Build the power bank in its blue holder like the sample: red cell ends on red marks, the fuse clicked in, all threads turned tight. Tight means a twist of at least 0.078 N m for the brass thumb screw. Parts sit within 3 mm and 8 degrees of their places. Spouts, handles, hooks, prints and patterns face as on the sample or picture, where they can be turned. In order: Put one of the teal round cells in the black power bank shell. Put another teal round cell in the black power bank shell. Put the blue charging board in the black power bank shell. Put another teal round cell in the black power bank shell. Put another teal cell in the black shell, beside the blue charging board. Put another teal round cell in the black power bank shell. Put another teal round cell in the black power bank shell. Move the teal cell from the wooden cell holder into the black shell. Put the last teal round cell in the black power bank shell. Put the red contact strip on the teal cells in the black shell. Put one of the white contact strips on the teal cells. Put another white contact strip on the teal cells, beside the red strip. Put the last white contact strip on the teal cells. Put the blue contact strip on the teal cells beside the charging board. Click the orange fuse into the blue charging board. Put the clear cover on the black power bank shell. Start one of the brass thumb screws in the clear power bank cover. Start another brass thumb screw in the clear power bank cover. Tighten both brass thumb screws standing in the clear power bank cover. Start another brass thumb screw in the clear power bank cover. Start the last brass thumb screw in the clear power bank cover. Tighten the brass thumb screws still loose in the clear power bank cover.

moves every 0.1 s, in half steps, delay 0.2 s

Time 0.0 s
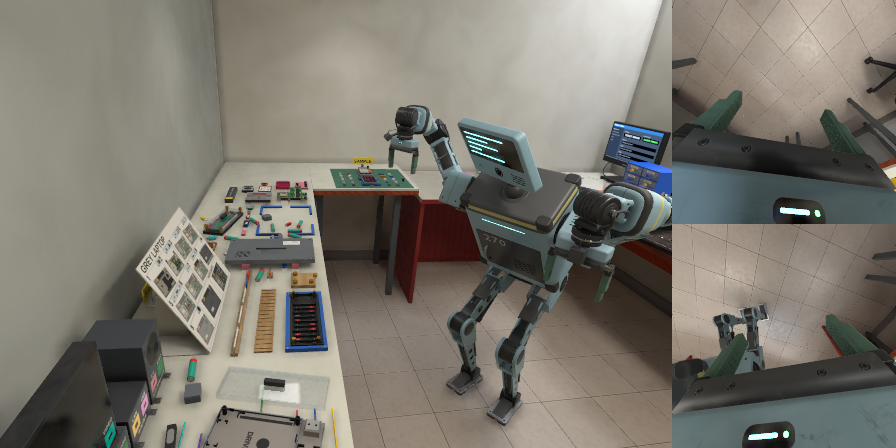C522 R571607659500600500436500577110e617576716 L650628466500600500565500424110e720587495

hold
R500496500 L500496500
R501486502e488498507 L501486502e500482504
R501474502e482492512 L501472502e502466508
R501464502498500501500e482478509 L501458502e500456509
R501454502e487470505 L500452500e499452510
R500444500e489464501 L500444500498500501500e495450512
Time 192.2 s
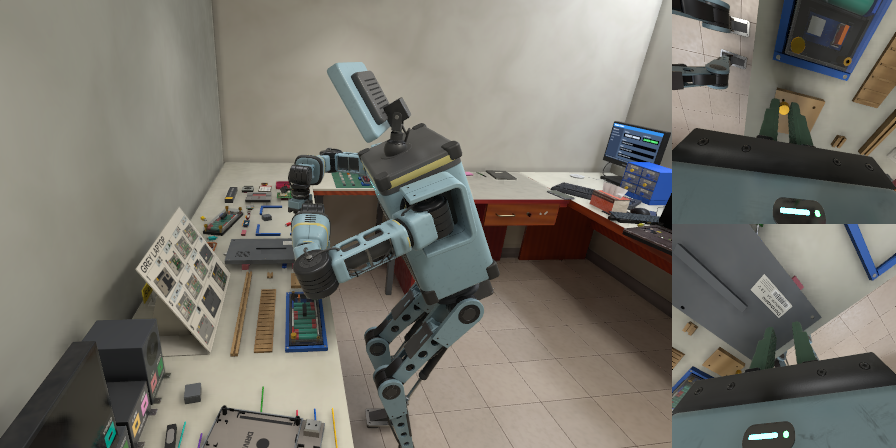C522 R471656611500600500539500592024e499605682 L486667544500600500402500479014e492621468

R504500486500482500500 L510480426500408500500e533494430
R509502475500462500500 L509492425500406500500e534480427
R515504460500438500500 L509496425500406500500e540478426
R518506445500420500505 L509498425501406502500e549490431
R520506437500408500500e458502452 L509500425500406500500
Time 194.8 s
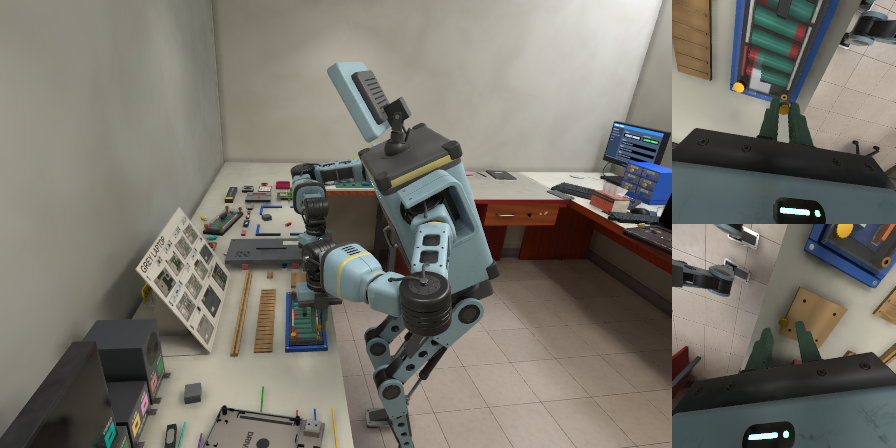C522 R487670558500600500426500432026e473611634 L494666471500600500598500519014e546606415

R499526503
R500522500
R502516499
R502512499
hold
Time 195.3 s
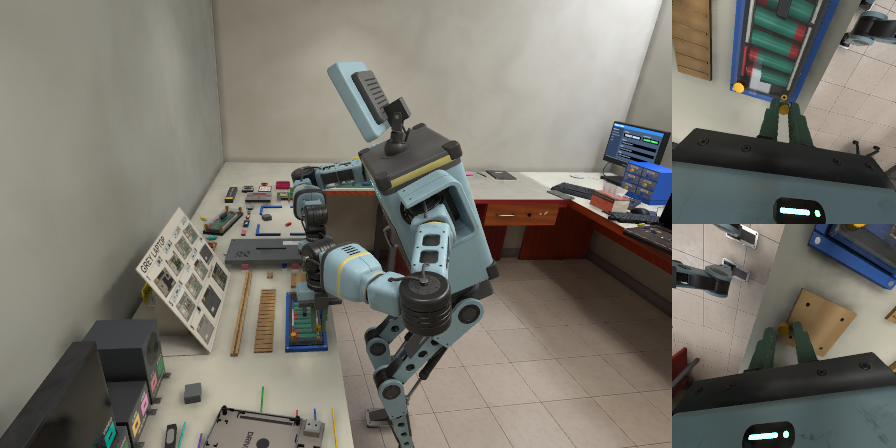C522 R488676558500600500426500432026e474615634 L494666472500600500598500519014e546606415

hold
hold
R500500500500500500485
hold
hold
hold
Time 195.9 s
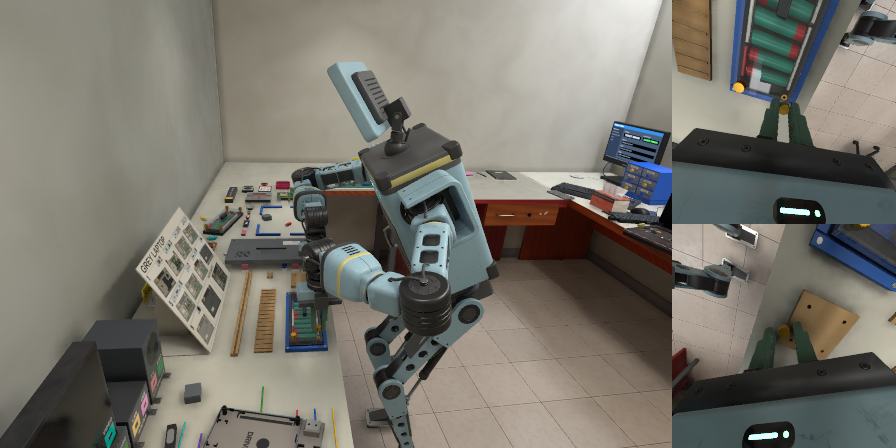C522 R488677558500600500426500432015e474615634 L494666472500600500598500519014e546606415

R498494501
R498482501
R498462496500494500500
R494444489500480500500
R488442474499456503500
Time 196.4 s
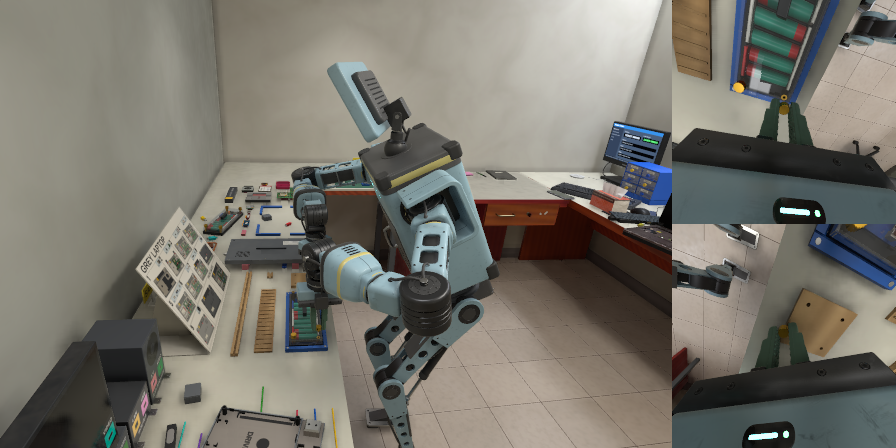C522 R487673558500600500427500431015e474613634 L494666472500600500598500519014e546606415

R480454459498428501500
R474468448500410500500
R472482444498402501500e493472449
R472492444498400501500
R474498444498400501500
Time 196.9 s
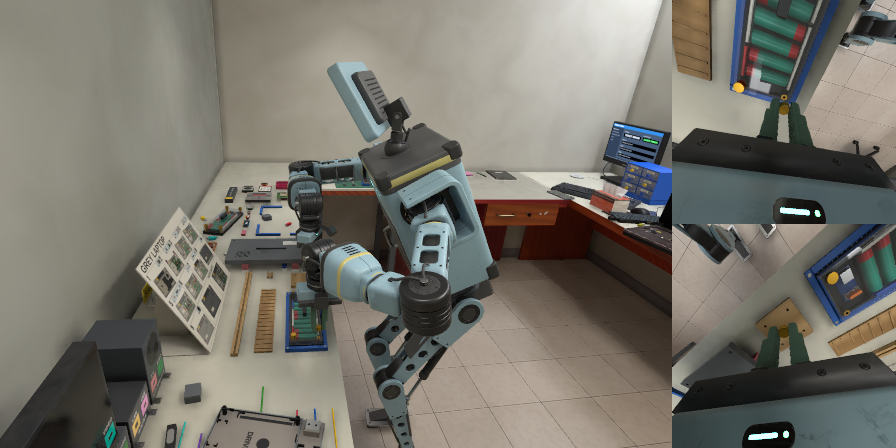C522 R481662547500600500487500401015e471604623 L494666471500600500598500519014e546606415

R474500444496398502500 L500500500
R472504444496398502500
R474508448497404504500e506492447
R476514451499412503500
R481516460498430501500
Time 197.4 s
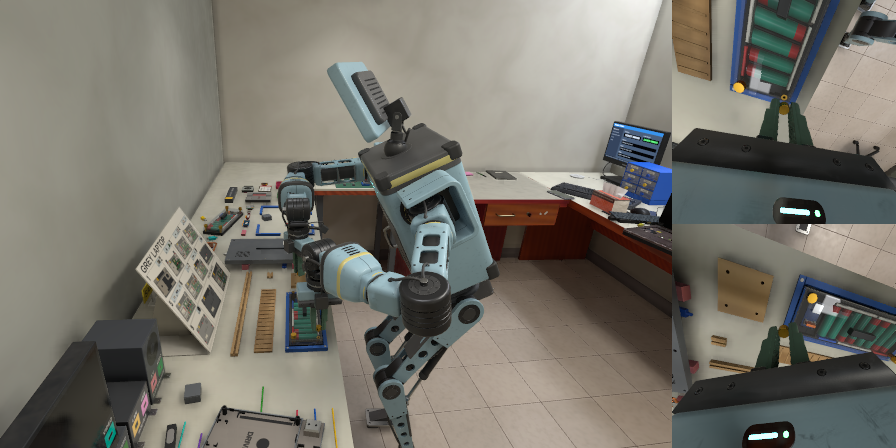C522 R474662532500600500572500431015e472602609 L494666472500600500598500519014e546606415

R489520476498456501500
R494518489498478501500
hold
R500502500
R500500500500500500500
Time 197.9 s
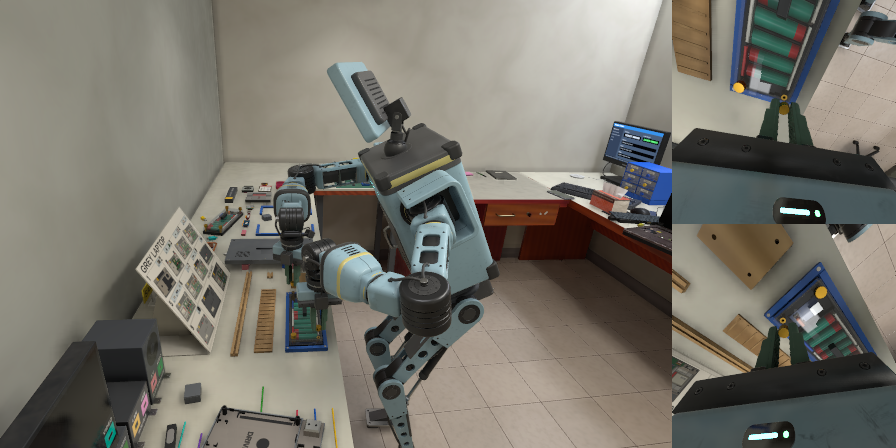C522 R471666526500600500593500462015e473604603 L494666472500600500598500519014e546606415

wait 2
R499508503501500502500 L501508502
R500516504 L501518502
R500520504503500501500 L501520502
R499518503 L498516501
R500516500 L500514500501500502500
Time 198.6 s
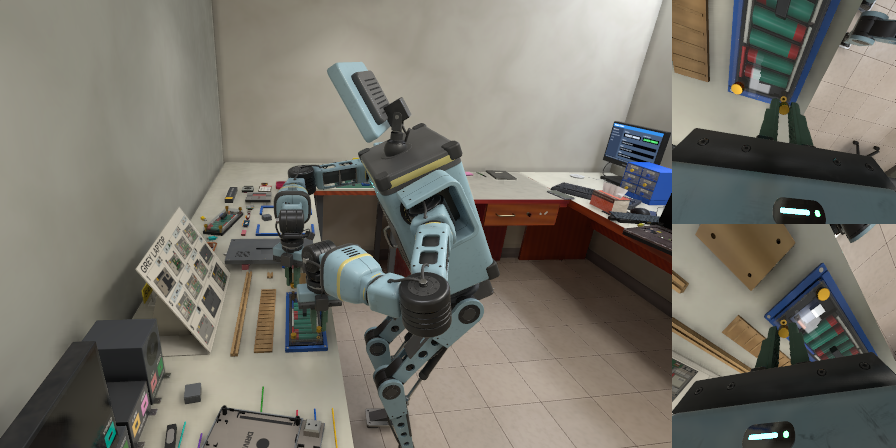C522 R471669527499600501593501462015e473605603 L494668472500600500598500519014e546607415

R500512500500508500500 L500512500501508502500
R501508502500548500500 L500508500500546500500
R498502501502590499500e501504502 L500502500499588498500
R498502501502610499500 L499502498499610498500
R498502501501614497500 L499502498499614498500
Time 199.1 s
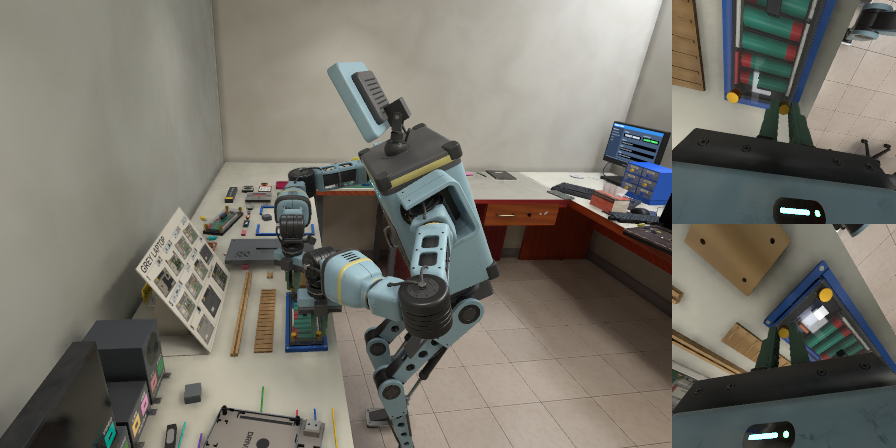C522 R471672527499600501581501441015e473607602 L494671472500600500600500495014e546608415

R498502501501614497500 L499502498499614498500
R498502501503612496500e501508502 L500502500499612498500e496494500
R500502500504614498500 L500502500499614498500
R498502501504618498500 L500502500499618498500
R498502501504618498500 L498502501499618498500
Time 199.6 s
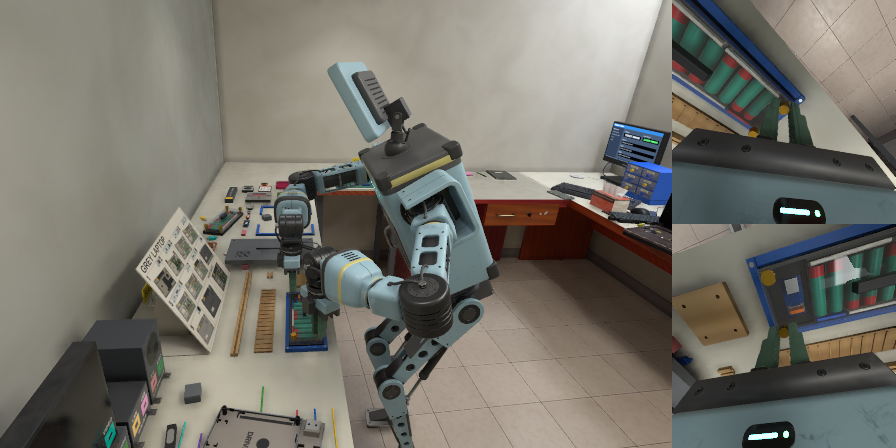C522 R471672527501600501488501401015e474610603 L494671472499600500544501410014e546607415

R498502501504620498500e502512504 L498502501499618498500
R498502501501620497500 L498502501499620498500
R498502501501618497500 L498502501499620498500e494494501
R498502501503618496500 L498502501499620498500
R498502501503618496500 L498502501499618498500
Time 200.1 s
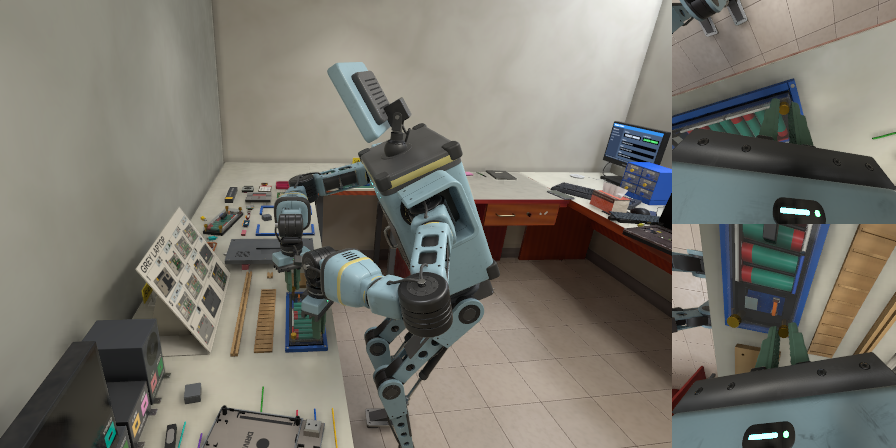C522 R471672527501600499405501468015e475614605 L494671472500600500438500421014e546606415

R498502501503618496500e504516500 L499502503501616497500
R496502500503616496500 L499502503501616497500
R496502500503614496500 L499502503501614497500
R496504500501614497500e504518500 L501502502501614497500
R496504500502614499500 L501502502501614497500e497494499
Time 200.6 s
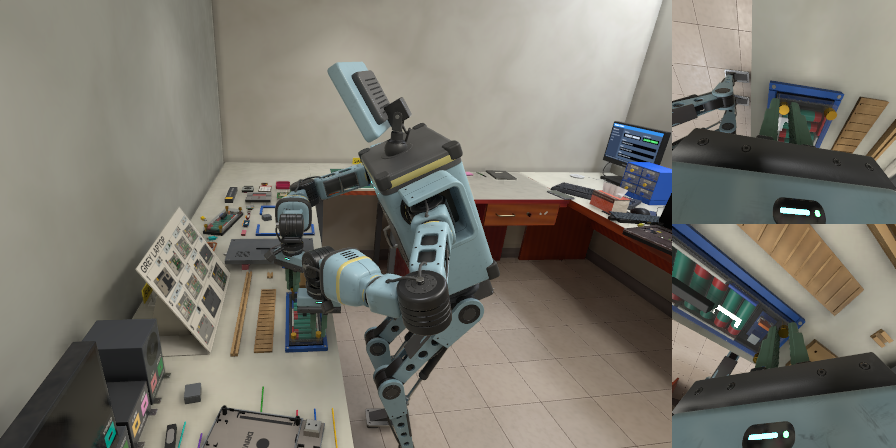C522 R471672527500600499436501577015e476619604 L494671472500600500404500529014e545606415

R495504503502614499500 L501502502501612497500
R495504503502614499500 L501502502499614498500
R495504503502614499500 L501502502499614498500
R495504503502614499500 L500502500499614498500
R495504503504614498500e511520494 L500502500499612498500
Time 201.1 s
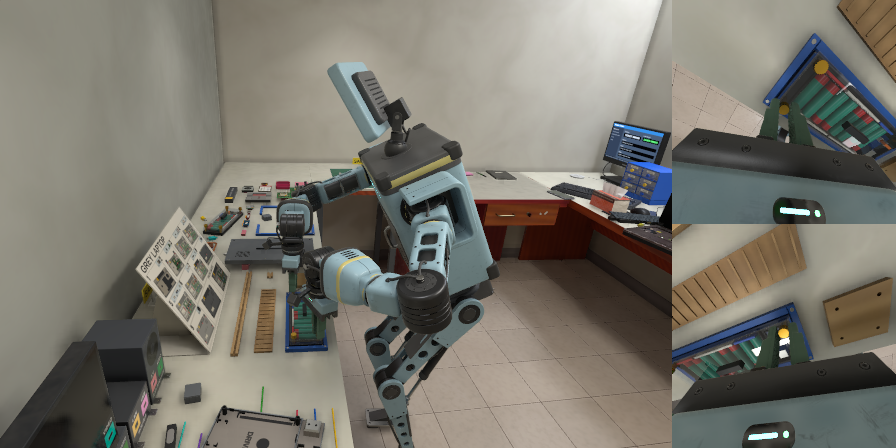C522 R471672527499600499526502596015e478625604 L494671472499600500469500595014e545605415

R493504504504600498500 L500502500499598498500
R493504504503558501500 L500502500499556498500
L499502498499518498500
hold
hold
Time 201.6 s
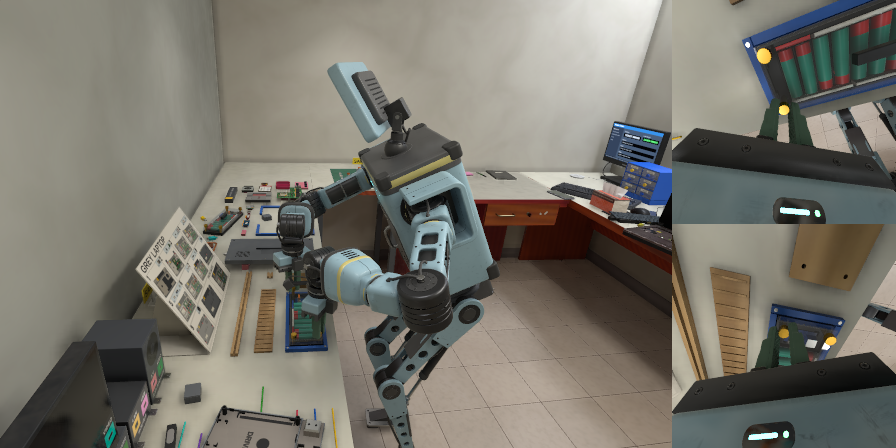C522 R471672527499600500587501549015e481629603 L494671472499600500546500589014e546605415

R498500501500500500500
hold
hold
hold
R500500500500500500500
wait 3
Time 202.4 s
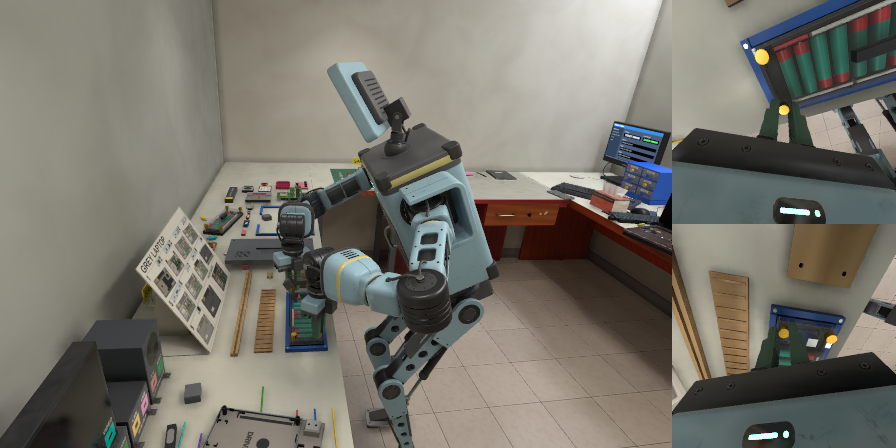C522 R471672527499600499587501548015e481629603 L494671472499600500546500589014e545605415

R498502501501448502515e482466505 L499502498500450500515
R496502502502398504500 L499502498500400500500
R495502503501382502500e484464504 L500502500500382500500
R499500498500382500500 L500500500500380500500
R500500500499384503500 L500498500500382500500
R502500499499386503500e492476502 L500500500500386500500
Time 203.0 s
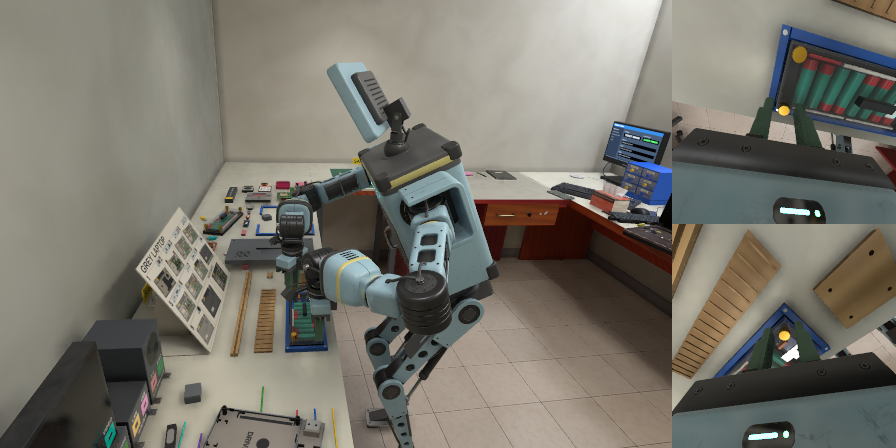C522 R470672527499600500524500597030e477621604 L494672472500600500467500594029e546606415

R500498500501386502500 L500500500501386502500
R500500500501386502500 L500500500501388502500
R502500499500388500500 L500500500500390500500
R500500500501390502500 L500500500500390500500e498500501
R500500500501392502500 L500500500500390500500
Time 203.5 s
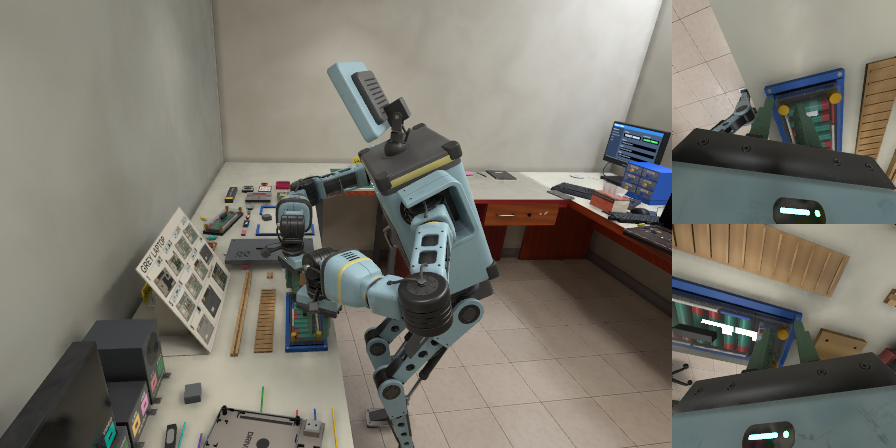C522 R470672527498600500420499560030e475616604 L494672472500600500400500506029e546607415

R502500499501390502500 L500500500500388500500
R500500500500388500500 L500500500500388500500
R500500500500386500500 L500500500501388502500
R500500500499386503500 L500500500501386502500e500496500
R502500499499386503500 L500500500500386500500
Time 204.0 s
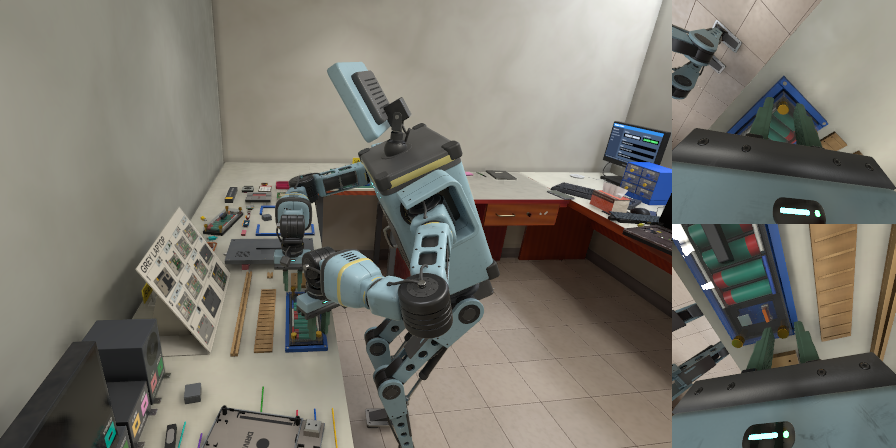C522 R470672527499600500404499470030e474613604 L494672472499600501436500423029e547608415

R500500500501386502500e496482497 L500498500500388500500
R499498498501388502500 L500500500500388500500
R499498498501388502500 L500500500500386500500
R502500499500386500500e497486499 L500500500501386502500
R500500500498388501500 L500500500501388502500
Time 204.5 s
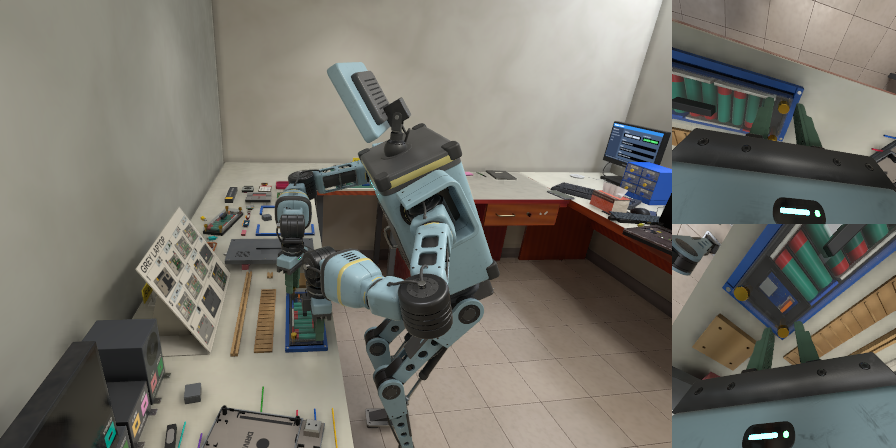C522 R470672527498600500480500402030e474609603 L494671472500600500537500407029e546608415

R500500500499388503500 L500500500500388500500
R500500500501386502500 L500500500500386500500e498500501
R500500500501386502500 L498500501501386502500
R500500500498398501480e498488501 L500500500501398502480
R501500502500472500500 L500500500500472500500
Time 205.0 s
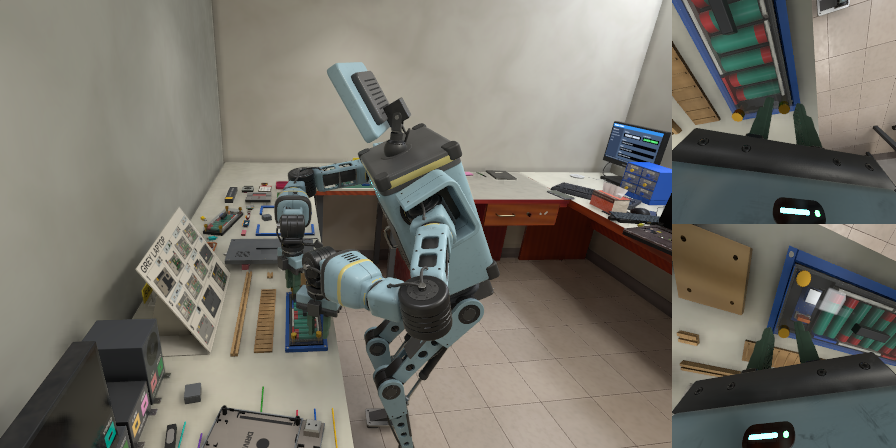C522 R470672527498600500582501443030e473606603 L494671472499600500600501498029e547609415

R500500500500560500500 L500500500499560498500
R500500500499604498500 L500500500499604498500
R500500500499614498500e501508502 L500500500500614500500
R500500500499614498500 L500500500500614500500
R499500498499612498500 L500500500499612498500e494494501
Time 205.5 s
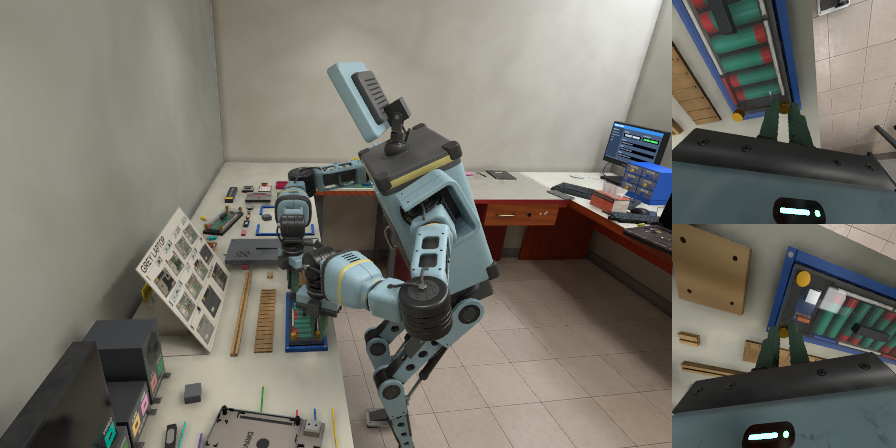C522 R471672527498600500541501409014e473607603 L494671472499600500585501447014e547609415

R500500500498612496500 L500500500499612498500
R499500498498614496500 L500500500497614499500
R499500498499614498500e501510502 L500500500497614499500
R499500498499612498500 L500500500497612499500
R497502499499612498500 L500500500499612498500e496494500
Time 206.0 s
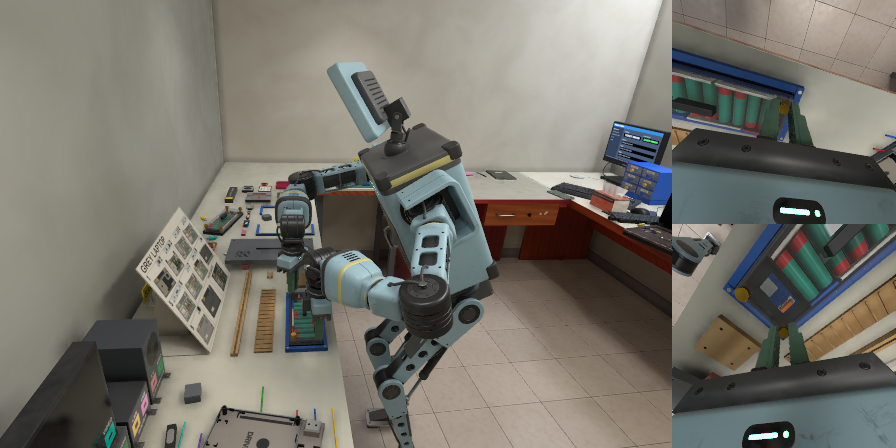C522 R471672527498600500440499420014e474610604 L494671472499600501494501400014e547608415

R497502499499614498500 L500500500499614498500
R497502499499614498500 L500500500497614499500
R497502499499614498500e504514503 L500502500498614501500
R497502499499612498500 L500500500499612498500
R497502499499612498500 L500500500499612498500
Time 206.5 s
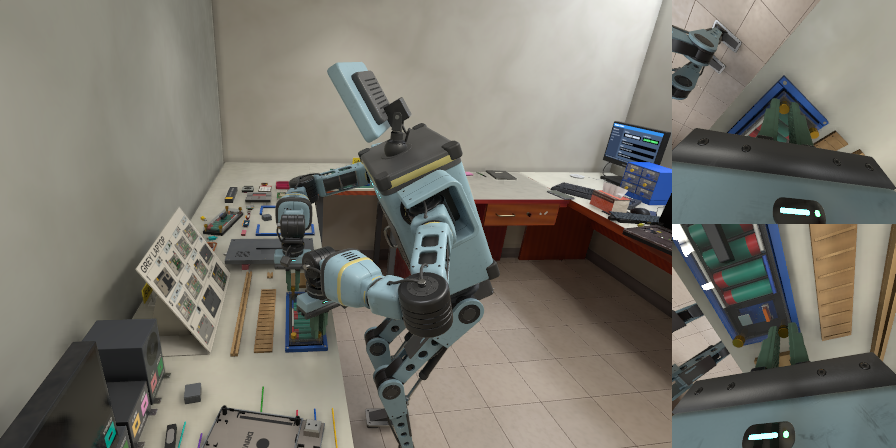C522 R471672527498600500401498513014e475614604 L494671472499600501410500457014e546607415

R496502500499614498500 L500502500500612500500
R496502500499614498500e504518503 L500502500500614500500
R496502500499614498500 L500502500499614498500e498492496
R496502500499614498500 L499502498497612499500
R494502501499614498500 L499502498497612499500
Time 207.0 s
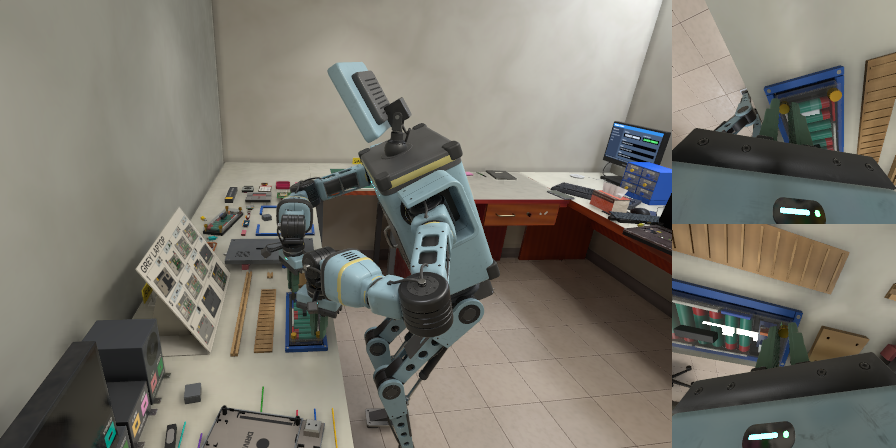C522 R471672527498600501464498593014e476619603 L494671472499600501419499558014e546606415

R494502501497616499500 L500502500499616498500
R494502501497618499500e508524502 L500502500499618498500
R495502503497620499500 L500502500497618499500
R495502503499614498500 L500502500497614499500
R495502503500574500500 L500502500497574499500
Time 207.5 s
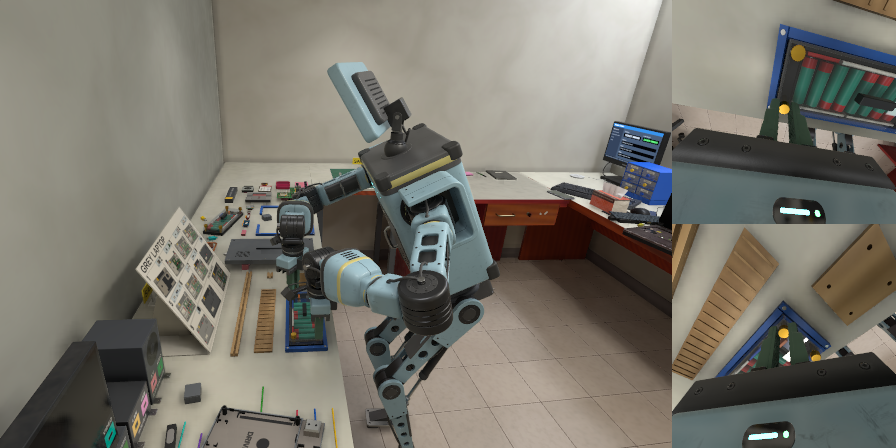C522 R471672527499600500574501568014e479626603 L494672472499600501524499597014e546606415

R495502503501528502500 L499502498499528498500
hold
hold
R500500500500500500500
hold
hold
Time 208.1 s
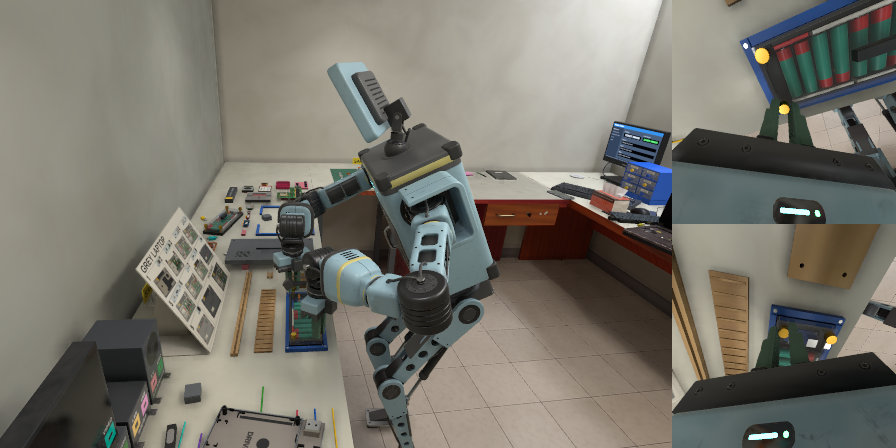C522 R471672527499600500587501549014e480629602 L494672472500600501546500589014e546606415

hold
R496502502501450502515 L500500500500450500515
R495502503499400503500 L500500500500400500500
R495502503499382503500e486470508 L500500500500382500500
R500500500499382503500 L498500501498382501500
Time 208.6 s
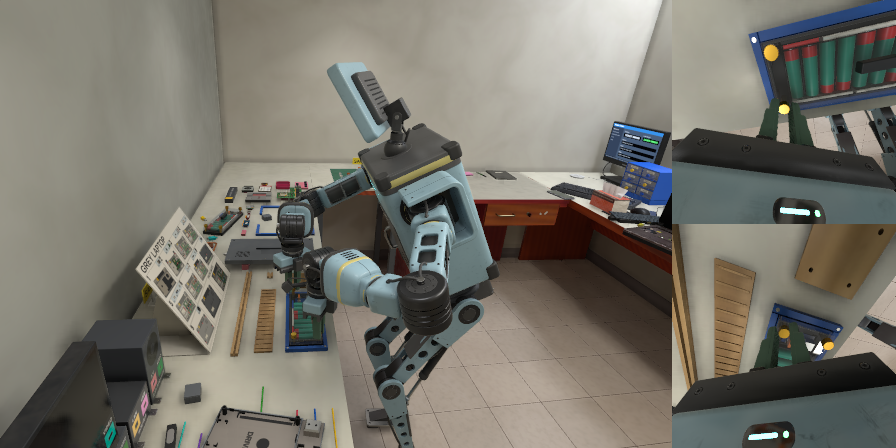C522 R471672527499600500564501577029e479627603 L494672472500600501511499599029e546606415

R502498499501384502500 L500500500498384501500
R502500499501386502500 L500500500501386502500
R499498498499386503500e489474501 L500500500501386502500
R500500500501386502500 L500500500500386500500
R500498500501388502500 L500500500500388500500e499496498
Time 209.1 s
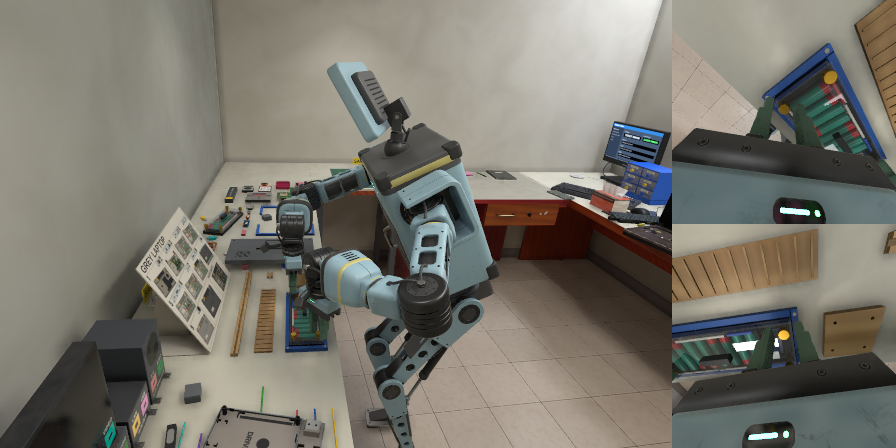C522 R470672527498600500451499587029e476620604 L494672472500600500411500546029e546607415

R502500499500388500500 L500500500501388502500
R502500499500386500500e494478501 L500500500501386502500
R500500500501388502500 L500500500500386500500
R500500500499388503500 L500500500500386500500
R500500500501386502500 L500500500500388500500
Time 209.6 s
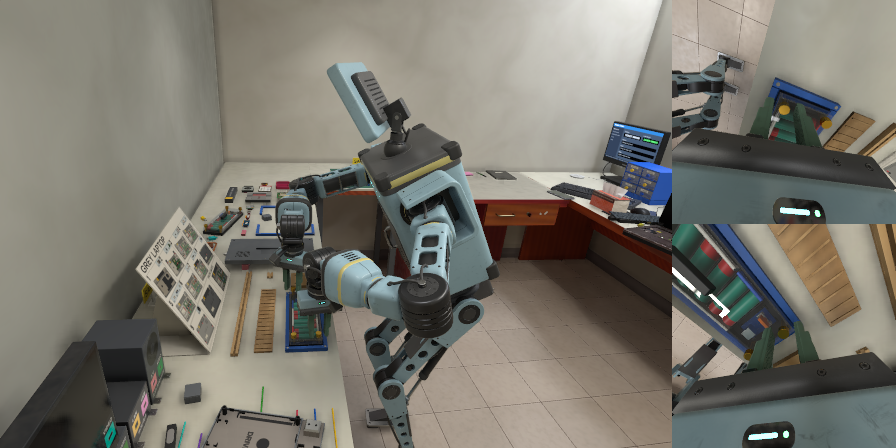C522 R470672527498600500401498510029e475614604 L494672472499600500411500454029e546608415

R500498500501386502500e496480497 L500500500501388502500
R500500500501386502500 L500500500501386502500
R500500500500388500500 L500500500500386500500
R502500499500388500500 L500500500500388500500
R499500498499386503500e497484499 L498500501501388502500e500498500
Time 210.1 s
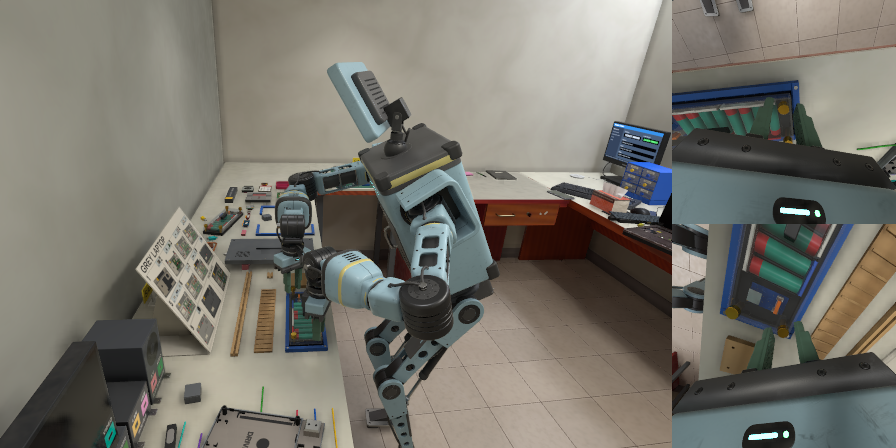C522 R470672527499600500443499418029e474610604 L494672472499600500498500400029e547609415

R500500500499386503500 L500500500501386502500
R500498500501388502500 L500498500500386500500
R502500499501386502500e498488496 L500500500500386500500
R502500499500386500500 L500500500501386502500
R500500500500386500500 L500500500501388502500
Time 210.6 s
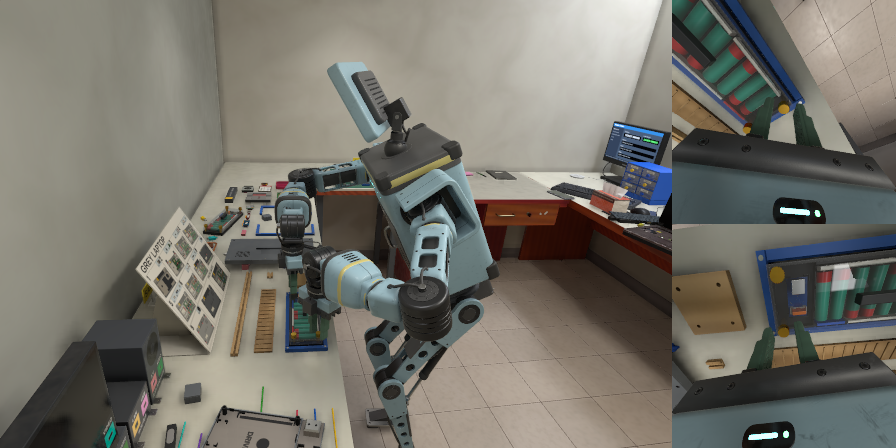C522 R471672527498600500554501416029e473607603 L494671472500600500591500459029e547610416

R500500500498402501480e498490501 L502500499500404500480
R500500500498482501500 L500500500500482500500
R498500501500568500500 L500500500500566500500e499490498
R500500500501606497500 L500500500500606500500
R500500500501612497500 L500500500500612500500
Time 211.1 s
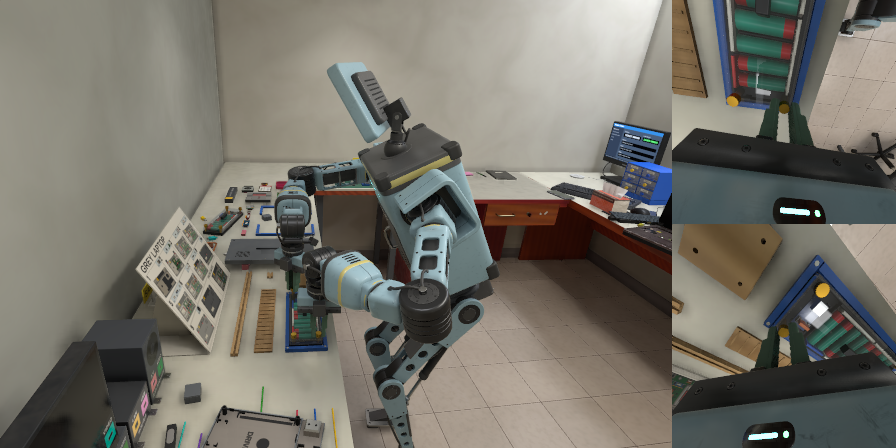C522 R470672527498600500574501433014e473606603 L494671472499600500599501484014e547610416

R500500500499614498500e501508502 L500500500499614498500
R500500500499614498500 L500500500499612498500
R500500500499614498500 L500500500499614498500
R500500500499612498500 L500500500499614498500
R499500498498612496500e501510502 L500500500499612498500
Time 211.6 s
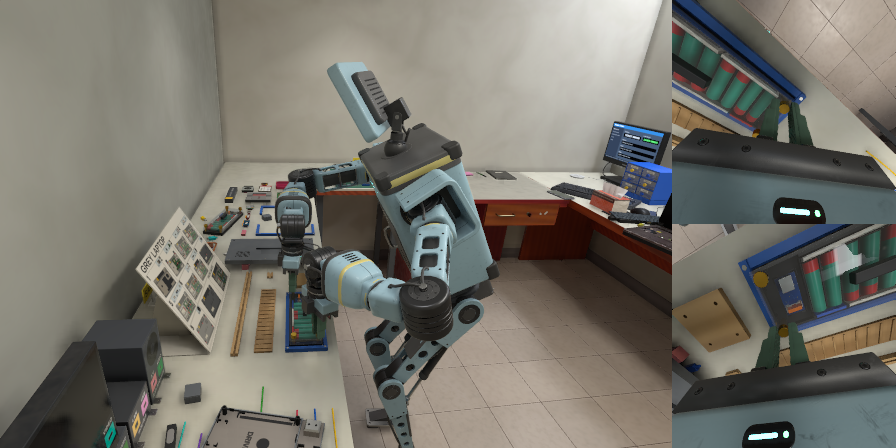C522 R470672527498600500477500403014e474609604 L494671472499600501534501406014e547609415

R499500498498614496500 L500502500497612499500
R499500498499612498500 L500502500497612499500e495490498
R499500498499612498500 L500500500497614499500
R499500498498614496500 L500502500497614499500
R496500497498614496500e503516501 L500502500497614499500
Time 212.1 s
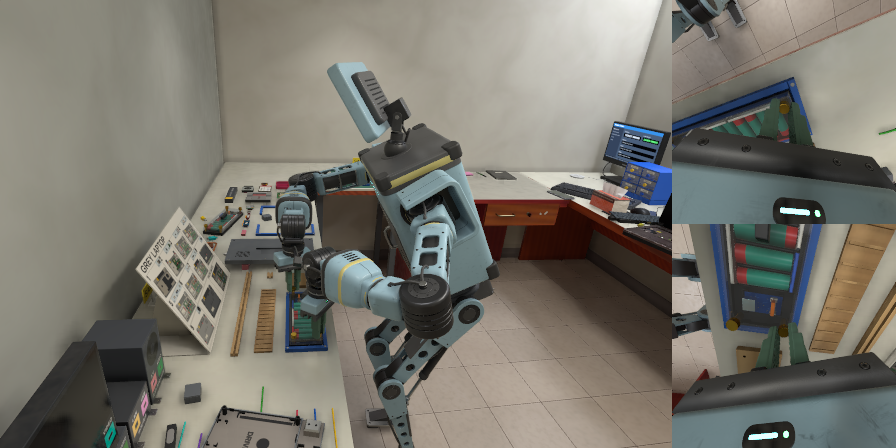C522 R471672527498600501404498473014e474612604 L494671472499600501434500425014e547607415

R496500497499614498500 L500502500499614498500
R496500497499614498500 L499502498499614498500
R495500498499614498500 L499502498500612500500
R495502498499614498500e505516502 L499502498500612500500
R495502498497614499500 L499502498497614499500
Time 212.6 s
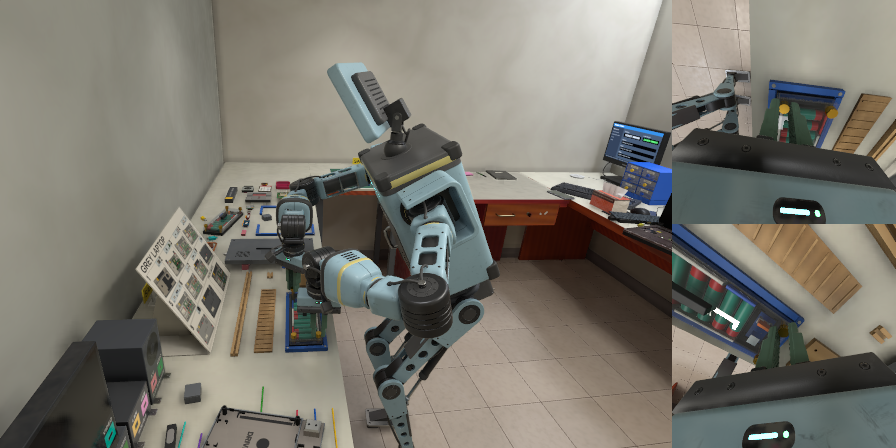C522 R471672527498600501430498571014e476618603 L494671472500600501402499521014e546607415

R494502501497614499500 L499502498497614499500
R494502501497614499500 L500502500499614498500
R494502501499616498500e507520501 L500502500499614498500e496492500
R492502502499618498500 L499502498499616498500
R492502502499620498500 L499502498497618499500
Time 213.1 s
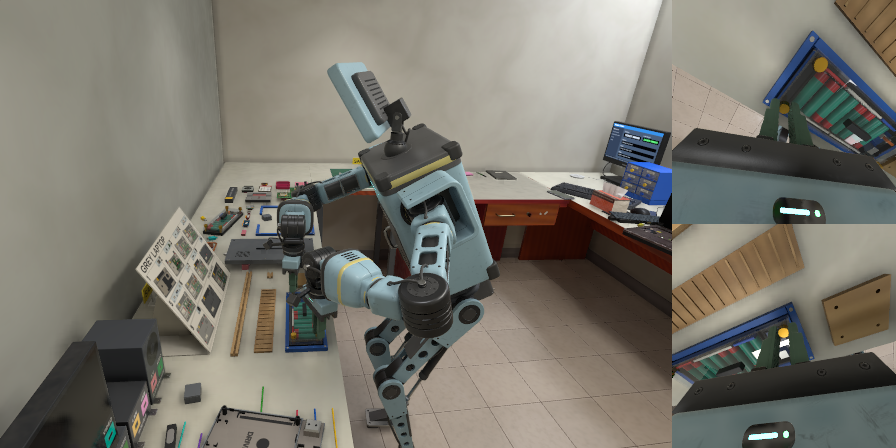C522 R471672527499600501529500596014e478623603 L494671472499600501472499596014e546606415

R493502504500610500500 L500502500497610499500
R493502504500570500500 L500502500497570499500
hold
hold
hold
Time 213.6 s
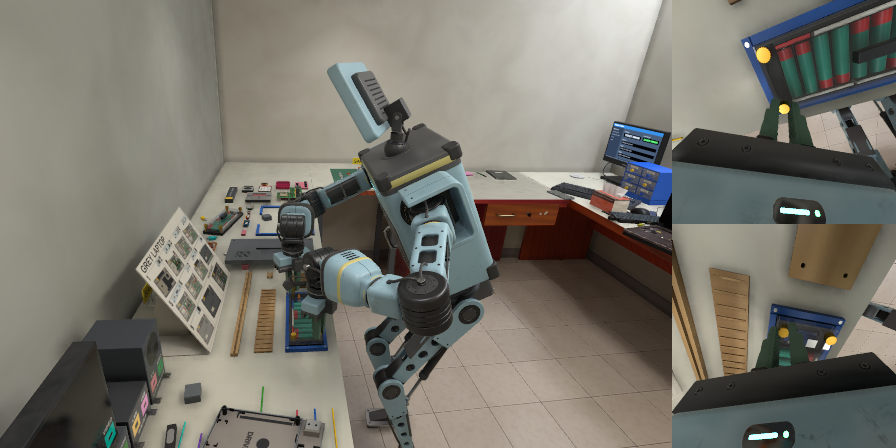C522 R471672526499600500587501550014e480629603 L494671472500600501545500589014e546606415

R498500501500500500500
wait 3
R500500500500500500500
hold
hold
L500502500500500500500
R498500501500488500515 L500502500500490500515
R496500502501444502500 L500502500500446500500
